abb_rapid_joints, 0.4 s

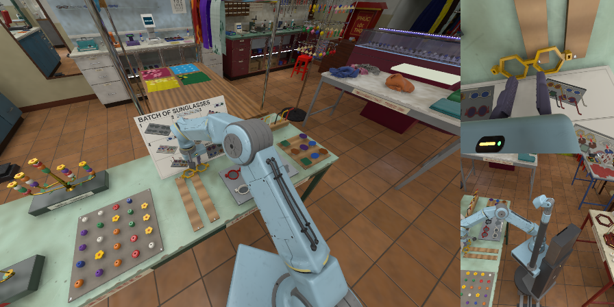R joints -43 50 20 71 -35 76 -7, 423 502 53, -8 -1 -100, -75 66 5, 33. Torso joints 451. Base. Head 15 46. Camera 18 205 613, 67 18 -72, 26 -97 0
MoveAbsJ [-42.7,50.4,20.3,71.1,-34.7,75.8,-7.2], vmax, fine, tool0;
g_MoveTo 33.0;
Set_torso [450.7];
Set_base [0.0,0.0,0.0];
Set_head [14.8,45.9];

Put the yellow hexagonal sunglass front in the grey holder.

MoveAbsJ [-43.3,49.3,19.9,73.0,-34.9,72.4,-4.7], vmax, fine, tool0;
Set_head [14.6,46.0];
